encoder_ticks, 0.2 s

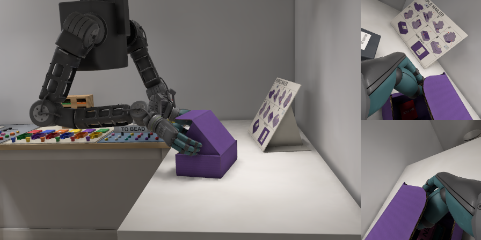R joints -30 10 1 124 -29 -39 127, 460 -315 118, 85 32 -41, 26 -94 -20, 61, tips 16 9 124, 21 85 125, 4 86 125, -12 86 122. L joints 23 0 -76 88 -42 -93 171, 473 -104 124, 83 -40 -40, -35 -92 19, 0, tips 16 -36 125, 22 -49 125, 4 -52 126, -12 -50 121. Torso joints 514. Base. Camera 738 -1619 422, -24 96 -17, 97 24 -5
1709,2161,2055,3454,1722,1606,3493,61,16,9,124,21,85,125,4,86,125,-12,86,122,2310,2044,1186,3050,1571,989,3998,0,16,-36,125,22,-49,125,4,-52,126,-12,-50,121,514,0,0,2048

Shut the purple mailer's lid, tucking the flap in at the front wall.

1670,2187,2059,3477,1713,1610,3529,61,16,9,124,21,86,125,4,86,125,-12,86,121,2310,2046,1187,3052,1577,994,3995,0,19,-55,118,20,-42,122,4,-47,123,-12,-47,120,514,0,0,2048
